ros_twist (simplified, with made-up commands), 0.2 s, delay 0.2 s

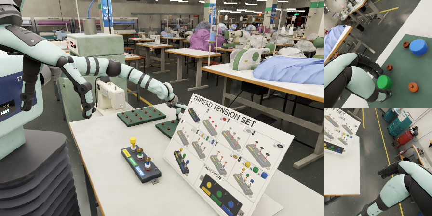R 468 -309 1225, 0 0 -100, 100 0 0, 81, tips 13 -10 103, 18 89 104, 3 90 105. L 608 515 837, 3 1 -100, -89 -46 -3, 34, tips 13 -16 105, 20 -62 105, 6 -63 106. Base. Camera 664 -575 1336, -14 92 -37, 99 15 -1

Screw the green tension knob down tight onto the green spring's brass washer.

right_twist: {linear: {x: 0.000, y: 0.000, z: 0.000}, angular: {x: 0.00, y: 0.00, z: 0.00}}
right_gripper: {position: 0.081}
right_thumb: {thumb_x: 0.000, thumb_y: 0.000, thumb_z: 0.000}
right_index: {index_x: 0.000, index_y: 0.000, index_z: 0.000}
right_middle: {middle_x: 0.000, middle_y: 0.000, middle_z: 0.000}
left_twist: {linear: {x: -0.001, y: 0.000, z: -0.002}, angular: {x: 0.00, y: 0.00, z: 0.00}}
left_gripper: {position: 0.031}
left_thumb: {thumb_x: -0.002, thumb_y: -0.013, thumb_z: 0.001}
left_index: {index_x: -0.002, index_y: 0.011, index_z: 0.005}
left_middle: {middle_x: 0.000, middle_y: 0.020, middle_z: 0.000}
cmd_vel: {linear: {x: 0.000, y: 0.000}, angular: {z: 0.00}}
